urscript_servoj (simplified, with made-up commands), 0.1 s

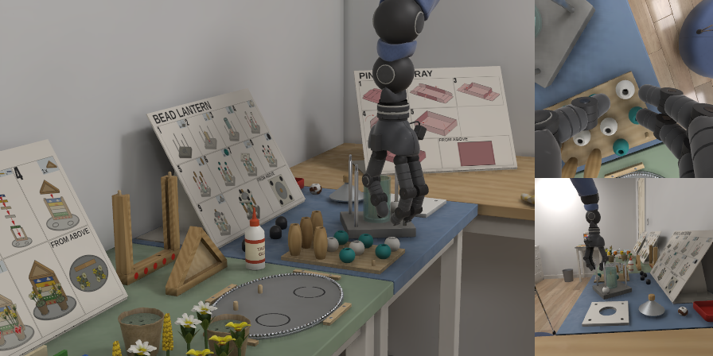R joints -31 129 7 134 -47 5 24, 509 -447 88, -1 0 -100, -58 81 0, 30, tips 0 -27 177, 15 25 178, -15 26 178. Torso joints 643. Base. Camera 729 1198 538, 1 -97 -23, -100 -1 -2
servoj([-0.5361, 2.2491, 0.1208, 2.3329, -0.8252, 0.0953, 0.4118])
rq_move(205)
set_thumb([0.000, -0.027, 0.177])
set_index([0.015, 0.025, 0.178])
set_middle([-0.015, 0.026, 0.178])
set_torso([0.643])
set_base([0.000, 0.000, 0.0000])

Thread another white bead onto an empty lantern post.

servoj([-0.5603, 2.2403, 0.1251, 2.3328, -0.8141, 0.0684, 0.4078])
set_middle([-0.015, 0.025, 0.178])
set_base([0.000, 0.000, 0.0006])
